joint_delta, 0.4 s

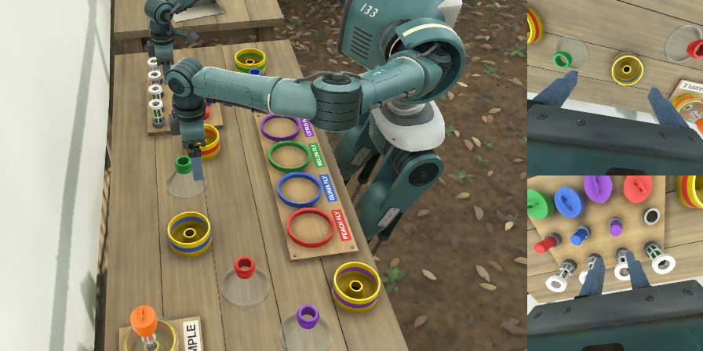R joints 90 29 -105 61 -83 77 -149, 594 -229 127, 1 0 -100, 0 100 0, 34. L joints 108 38 -112 80 -74 83 -142, 541 238 232, 0 0 -100, 0 100 0, 110. Torso joints 446. Base. Camera 541 1125 1053, -12 -69 -71, -99 17 0

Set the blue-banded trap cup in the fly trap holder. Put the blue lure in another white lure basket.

R498599485587484476489500 L394494479415462411429500 B500500500
